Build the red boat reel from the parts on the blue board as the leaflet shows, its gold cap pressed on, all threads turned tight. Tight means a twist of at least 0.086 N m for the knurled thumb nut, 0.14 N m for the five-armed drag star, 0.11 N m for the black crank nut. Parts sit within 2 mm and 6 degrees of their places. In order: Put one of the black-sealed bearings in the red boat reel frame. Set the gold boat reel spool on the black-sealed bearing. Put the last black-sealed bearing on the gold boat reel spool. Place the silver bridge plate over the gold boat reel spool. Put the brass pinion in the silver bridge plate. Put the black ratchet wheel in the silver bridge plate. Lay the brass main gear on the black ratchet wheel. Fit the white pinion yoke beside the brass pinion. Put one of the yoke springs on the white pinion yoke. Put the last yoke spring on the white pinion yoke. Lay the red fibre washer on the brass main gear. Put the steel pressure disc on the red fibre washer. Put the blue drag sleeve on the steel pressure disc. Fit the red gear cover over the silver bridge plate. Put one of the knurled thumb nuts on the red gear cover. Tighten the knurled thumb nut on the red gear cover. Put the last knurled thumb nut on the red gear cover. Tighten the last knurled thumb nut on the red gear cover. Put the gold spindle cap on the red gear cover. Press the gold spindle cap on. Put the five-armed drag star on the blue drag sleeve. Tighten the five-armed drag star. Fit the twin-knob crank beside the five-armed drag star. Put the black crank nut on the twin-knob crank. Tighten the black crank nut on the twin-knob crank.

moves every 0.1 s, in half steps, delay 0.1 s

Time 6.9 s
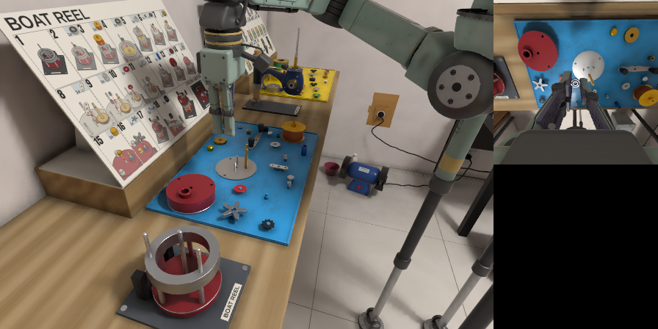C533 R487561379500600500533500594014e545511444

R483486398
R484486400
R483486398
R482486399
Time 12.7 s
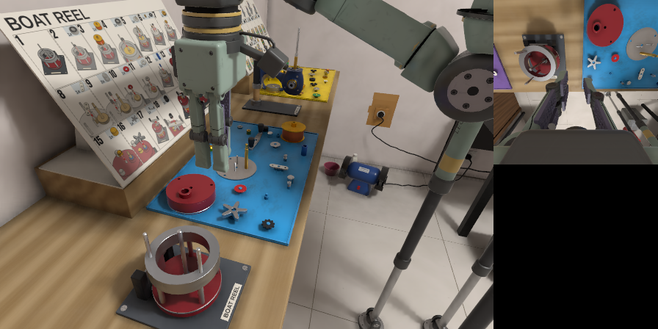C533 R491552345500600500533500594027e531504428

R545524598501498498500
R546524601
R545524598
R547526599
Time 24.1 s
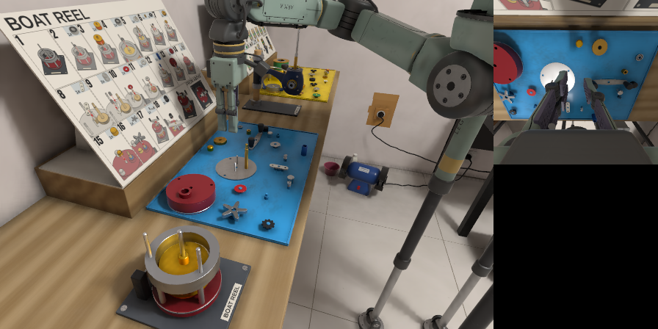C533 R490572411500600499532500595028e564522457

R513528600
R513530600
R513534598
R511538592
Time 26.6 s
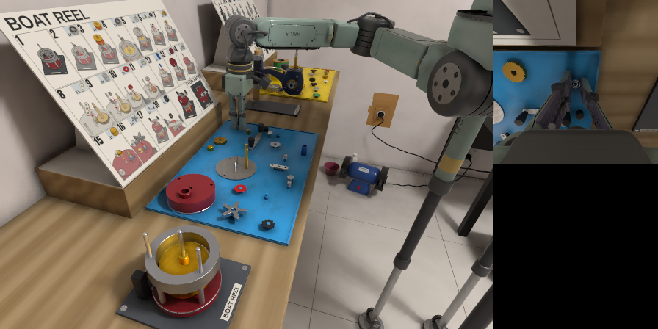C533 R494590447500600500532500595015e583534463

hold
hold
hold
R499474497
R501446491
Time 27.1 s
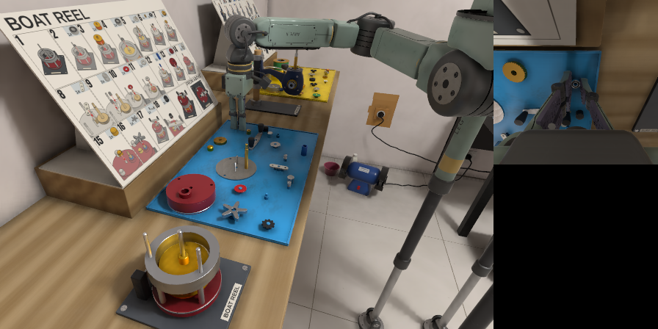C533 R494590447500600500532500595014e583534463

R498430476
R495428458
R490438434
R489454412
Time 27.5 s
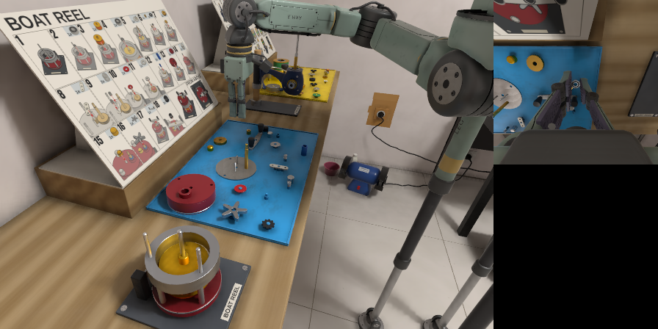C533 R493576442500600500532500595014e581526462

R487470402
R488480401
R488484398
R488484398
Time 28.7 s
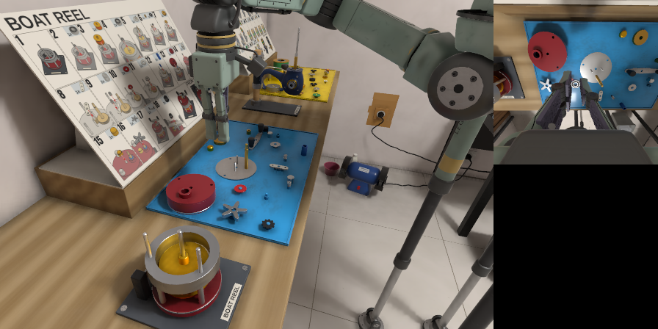C533 R485561376500600501532499595014e544512444

R487484400
R487484400
R487484395
R487482395
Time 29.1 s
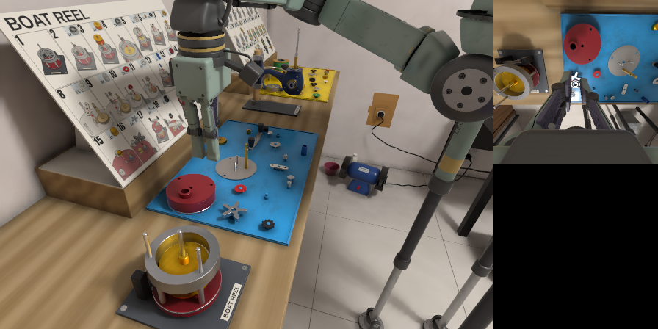C533 R482558354500600501532499595014e531508430

R488484398
R487486400
R487496400
R487508407
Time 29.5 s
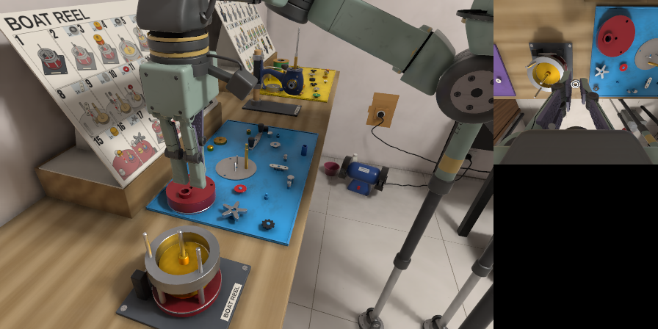C533 R479554329500600501532499595014e518505407

R492524435
R495532460
R498522483
hold
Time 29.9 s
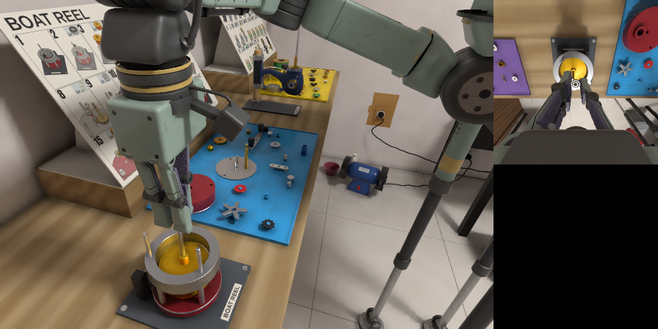C533 R478559317500600501532499595014e514507399

hold
hold
R499506502
R499512502
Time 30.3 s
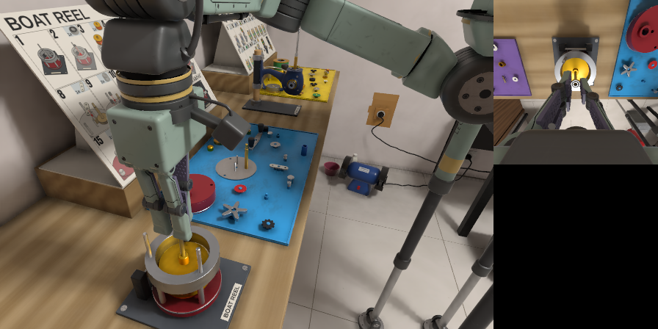C533 R478560316500600500532500595014e514508398

R500518500
R500524500
R500536500
R500546500
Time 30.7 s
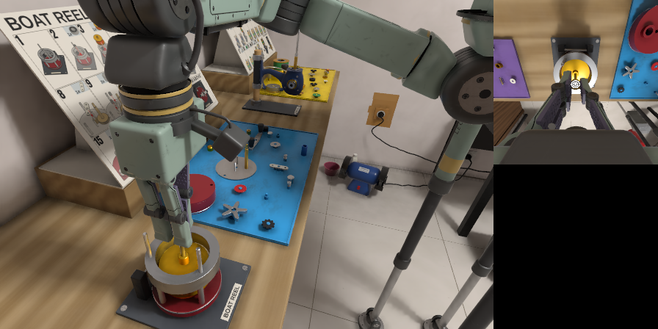C533 R478564316500600500532500595014e513510399

R500542500
R500528500
R500512500
hold
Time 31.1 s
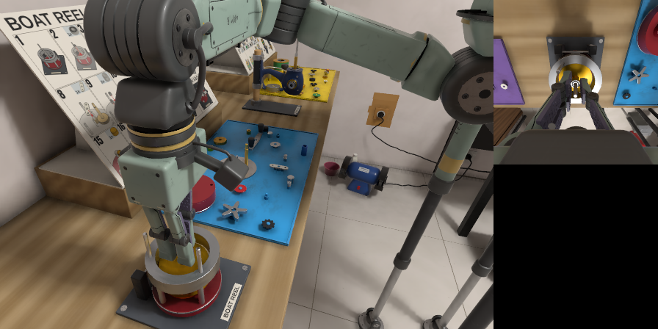C533 R478572316500600500532500595014e512513399

hold
R500500500500500500510
R500500500500500500505
hold
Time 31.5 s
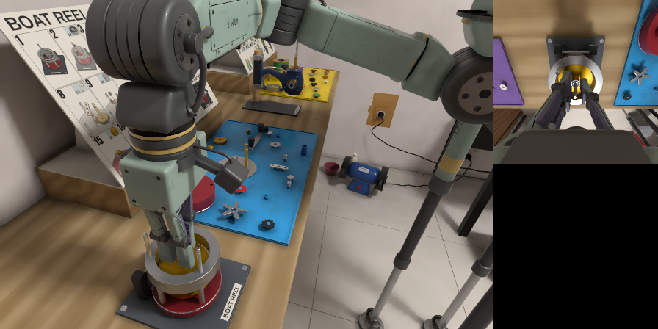C533 R478572316500600500532500595017e512513400

hold
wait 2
R500474500
R499444502
R501422505500502500500
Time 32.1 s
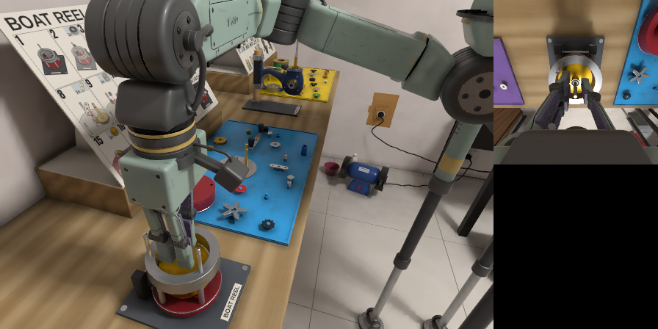C533 R478570316500600500532500595019e513512399

R504416514500506500500
R511426537500514500500
R517446563500524500500e534462552
R521478584500530500500
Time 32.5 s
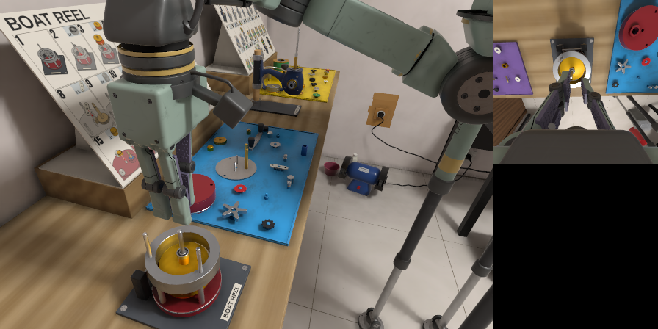C533 R479553320500600500537500593019e516504402

R524506595501534498500
R526522598501536498500
R527526601501538498500
R527528601500538500500
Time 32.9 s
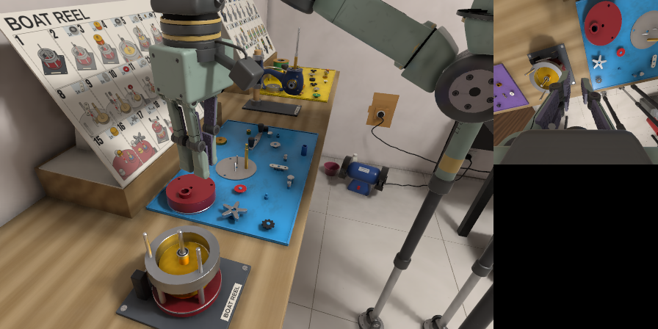C533 R484553342499600500561500579019e529502424

R527528601500536500500
R527528601499536497500
R528528599499536497500
R527528601501538498500
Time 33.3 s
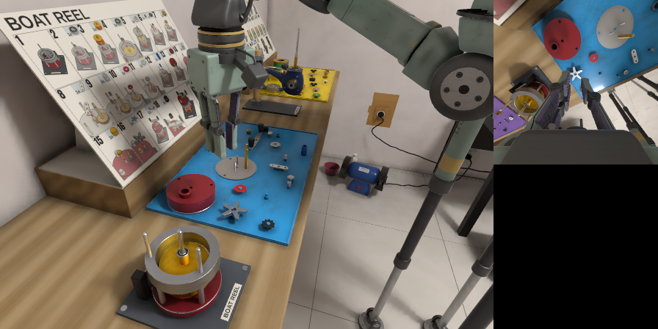C533 R489558362499600500578501562019e540503437

R526528598503536499500
R524532597501536498500
R524538590500534500500e575510542
R519536571500526500500
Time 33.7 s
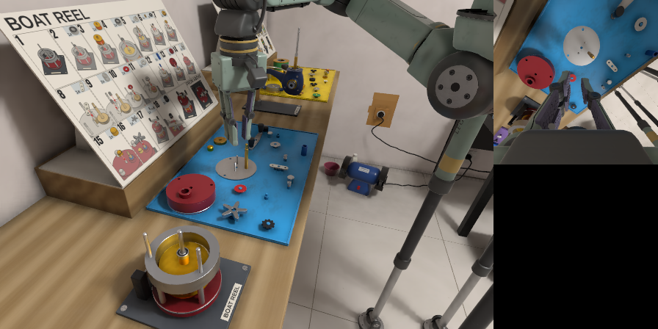C533 R496566385500600499594500535019e561507452

R513532549502516501500
R506518522501508498500
R501506505
hold
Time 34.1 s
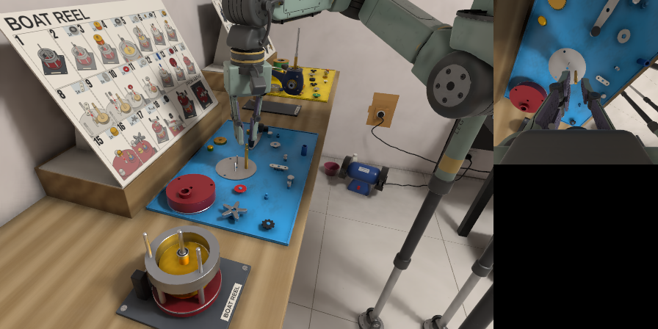C533 R498571394500600500597500525019e566508454

hold
R500520500
R500540500
R499542502
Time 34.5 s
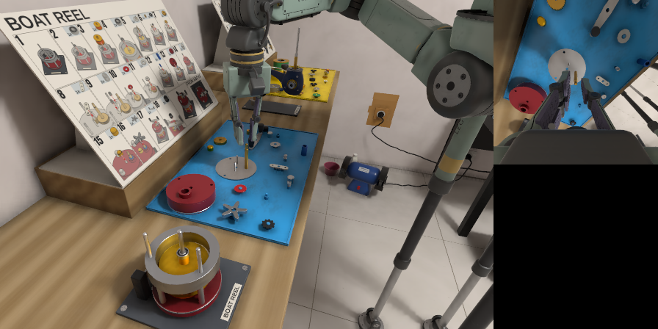C533 R498573394500600500597500525019e566509454

R499532502
R501518498
R501506498
hold
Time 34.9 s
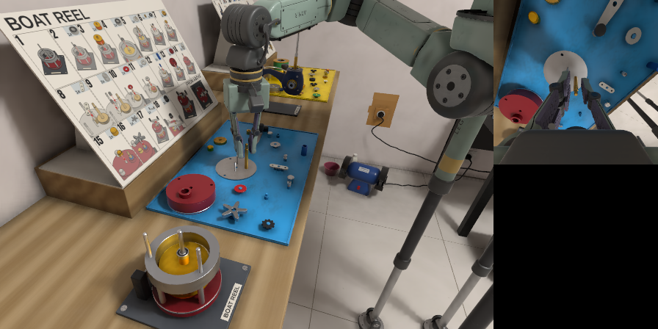C533 R498580394500600500597500525019e565512455

hold
R500500500500500500481
hold
hold
hold
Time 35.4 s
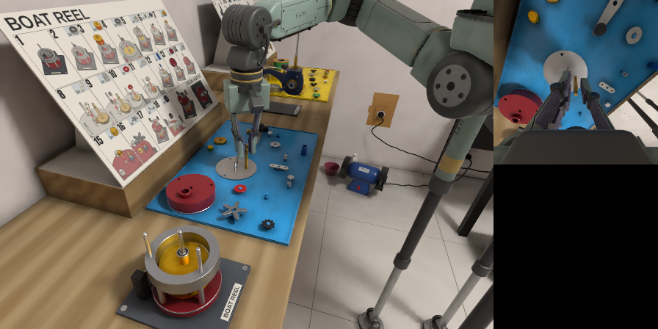C533 R498580394500600500597500525014e565512455

hold
hold
hold
hold
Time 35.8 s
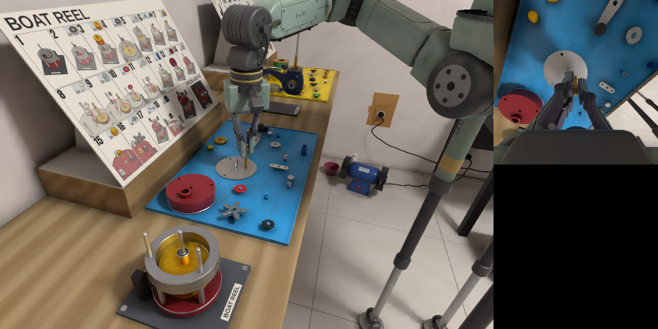C533 R498580394500600500597500525007e565512455

hold
hold
R498472499
R497444494502496501500
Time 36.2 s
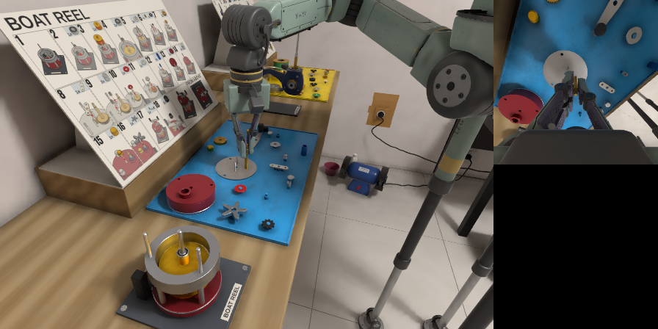C533 R498580394501600500597500525007e565512455

R494424478502488501500
R490420462500480500500
R482426439498468499500
R477440420500456500500
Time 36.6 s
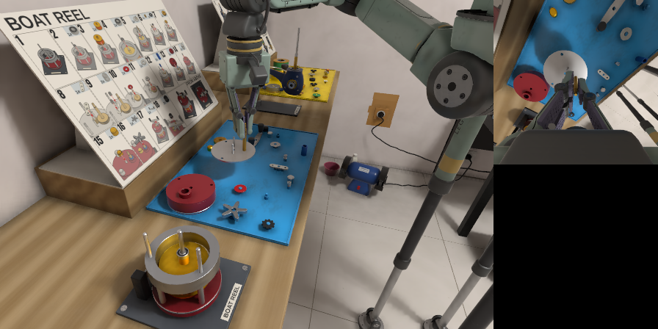C533 R496563388500600500593500535007e563506452

R472454405500448500500
R472464398500446500500
R472468398500444500500
R473468399499444502500
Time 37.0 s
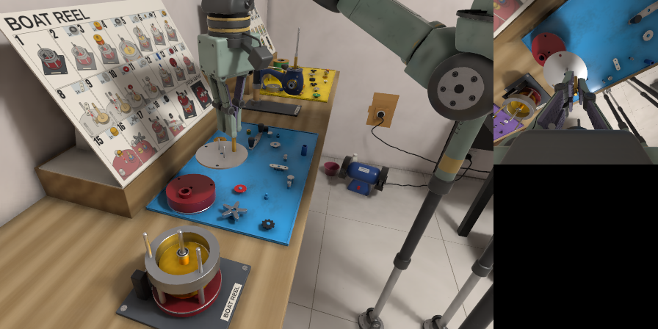C533 R491554368501600501573499568007e546503441

R472470401499444502500
R472470401499446502500
R471470400500446500500
R471472400500446500500
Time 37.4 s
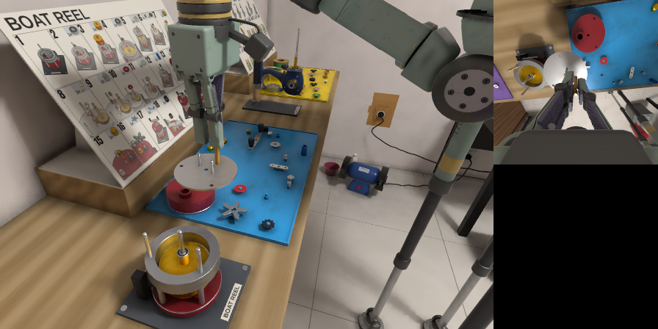C533 R485547346500600500539499592007e530502426

R474486402499446502500
R475502407499450502500
R481520429499462502500
R488530456499476502500
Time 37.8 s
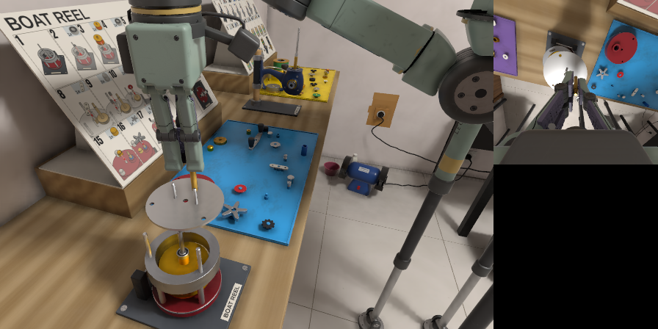C533 R479545325500600501501499600007e518503406

R494522483497488501500
R498508496
hold
hold
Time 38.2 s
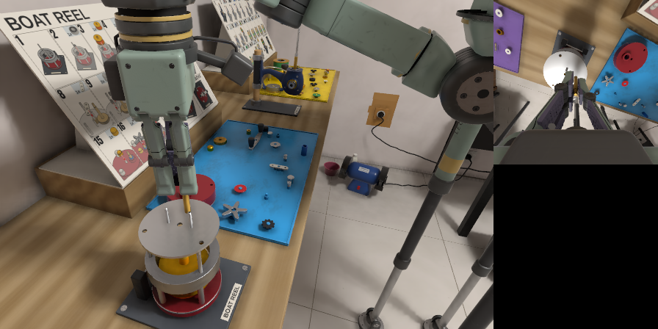C533 R478549322500600500493500600007e515506402

R500500500500506500500
R501502503500512500500e503490502
R501504503500512500500
R502506501500508500500
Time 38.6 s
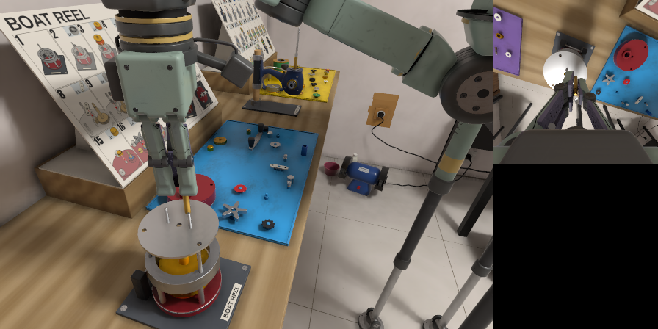C533 R478549322500600500499500600007e516506402

R500510500
R500510500
R500506500
hold
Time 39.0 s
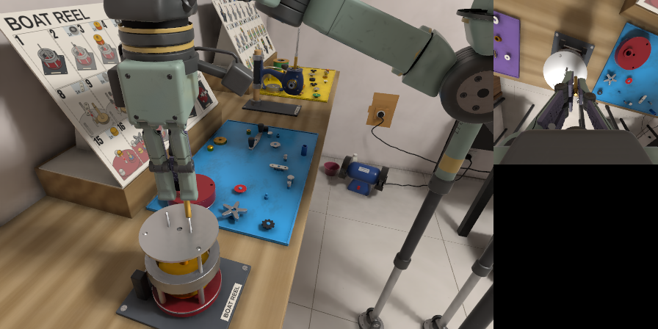C533 R478551322500600500501500600007e516506403

hold
R500508500
R500518500
R500530500
R500538500
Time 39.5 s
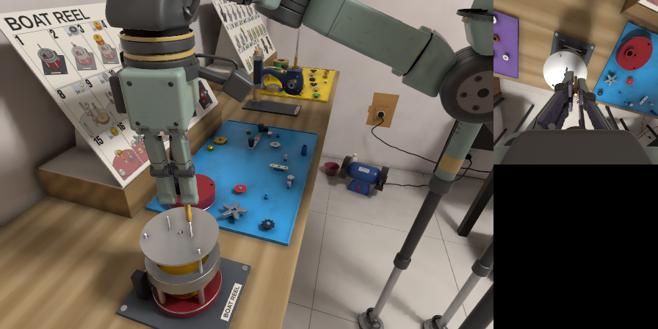C533 R478554322500600500501500600007e515508403

R500534500
R500524500
hold
hold
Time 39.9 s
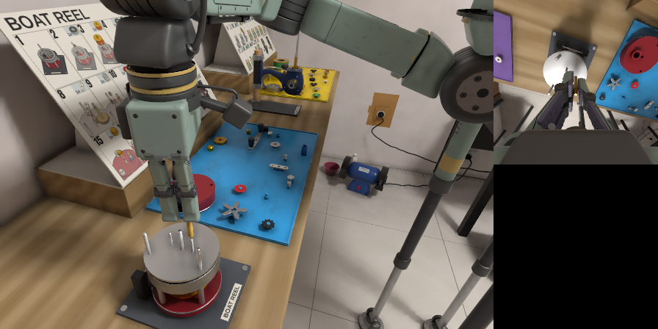C533 R478560322500600500501500600007e515510404

hold
R500500500500500500510
R500500500500500500505
hold
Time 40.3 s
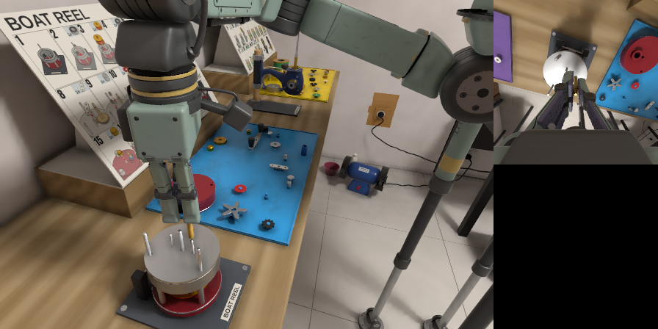C533 R478561322500600500501500600008e515510404

hold
hold
hold
R500474500
R501444503
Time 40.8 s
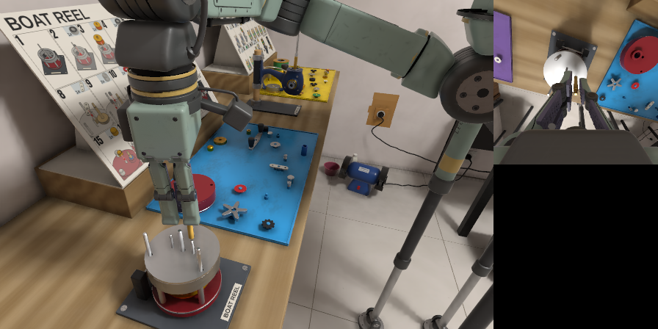C533 R478560322500600500501500600012e515510404

R504424514500504500500
R505424531500508500500
R510448562500516500500
R514480587500522500500
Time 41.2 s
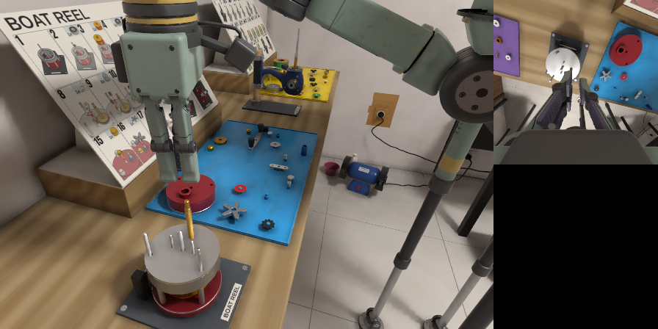C533 R479545327500600500506500600012e518504405

R519508599500524500500
R519526599501526498510
R520534602501526498500
R518534601501526498500
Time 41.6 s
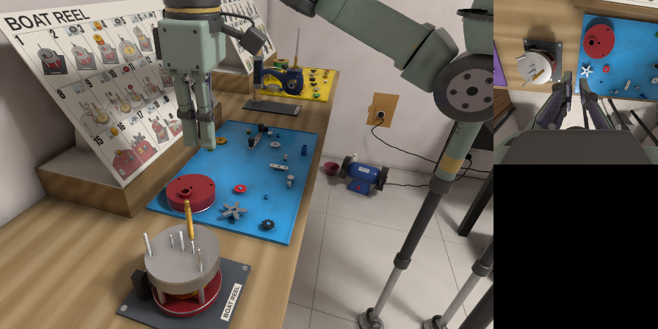C533 R483547348500600500524500597014e527504422

R519534603501526498500
R518534601500526500500e566512569
R518534601500526500500e569512564
R518532601501526498500e568518558
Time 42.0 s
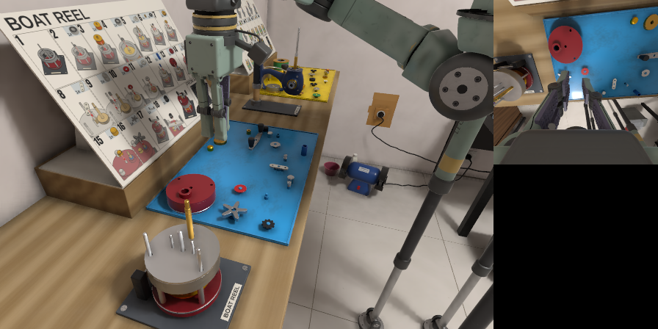C533 R487555370499600500543501590022e540507439

R519532599501526498500
R520534602501526498500
R520534602500526500500
R517534598502526501500
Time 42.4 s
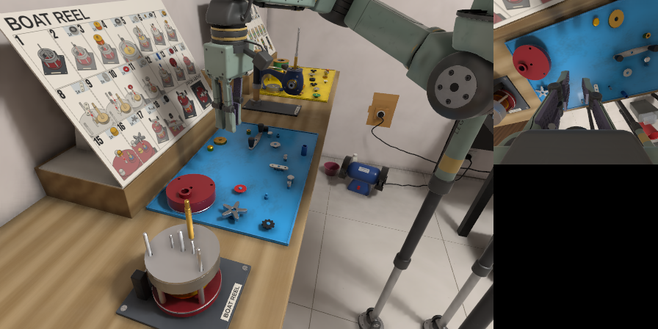C533 R491563394500600499561501579022e560513453

R518534601503526499500
R518534601501526498500
R520534602500526500500
R518532601500526500500
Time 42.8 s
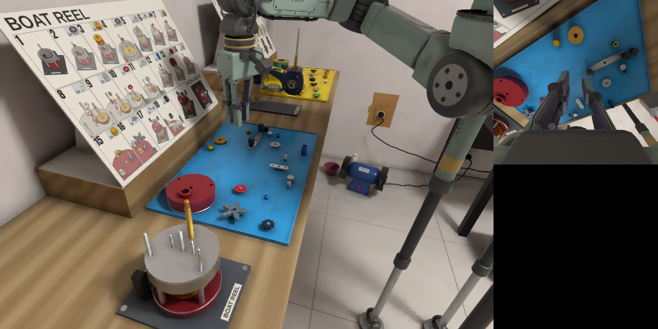C533 R495570416500600500576500565022e574519460

R519536599500524500500
R517538591502522501500
R513536573503518499500
R509530549501514498500
